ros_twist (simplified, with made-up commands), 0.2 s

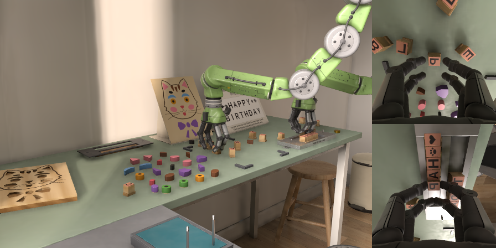R 334 -11 802, 1 6 -100, -99 13 0, 17, tips 18 -16 145, 18 17 145, -18 5 141, -18 -5 141. L 497 383 792, 0 0 -100, -99 13 0, 33, tips 18 24 146, 18 -25 146, -18 -25 146, -18 25 146. Base. Camera -296 1433 1170, 65 -73 -22, -75 -66 0

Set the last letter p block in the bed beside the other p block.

right_twist: {linear: {x: 0.004, y: -0.010, z: -0.011}, angular: {x: 0.03, y: 0.16, z: 0.00}}
right_gripper: {position: 0.002}
right_thumb: {thumb_x: 0.000, thumb_y: 0.000, thumb_z: 0.000}
right_index: {index_x: 0.000, index_y: 0.000, index_z: 0.000}
right_middle: {middle_x: 0.000, middle_y: 0.000, middle_z: 0.000}
right_ring: {ring_x: 0.000, ring_y: 0.000, ring_z: 0.000}
left_twist: {linear: {x: 0.001, y: -0.001, z: -0.004}, angular: {x: 0.01, y: -0.01, z: 0.00}}
left_gripper: {position: 0.033}
left_thumb: {thumb_x: 0.000, thumb_y: 0.000, thumb_z: 0.000}
left_index: {index_x: 0.000, index_y: 0.000, index_z: 0.000}
left_middle: {middle_x: 0.000, middle_y: 0.000, middle_z: 0.000}
left_ring: {ring_x: 0.000, ring_y: 0.000, ring_z: 0.000}
cmd_vel: {linear: {x: 0.000, y: 0.000}, angular: {z: 0.00}}
